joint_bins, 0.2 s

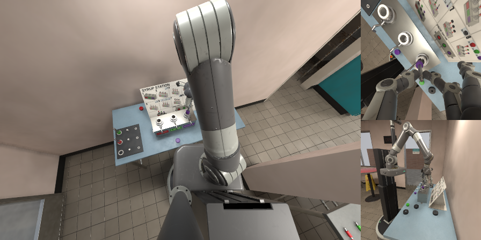R joints -37 28 -33 119 11 57 -5, 477 91 254, -15 7 -99, 90 -40 -17, 6, tips 0 -16 175, 30 97 176, 0 14 177, -30 94 176. Torso joints 884. Base. Head 0 63. Camera 3 156 945, 45 0 -89, -1 -100 0

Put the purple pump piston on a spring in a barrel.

126 128 128 130 131 122 130 0 128 128 128 128 128 128 128 128 128 128 128 128 128 128 128 128 128 128
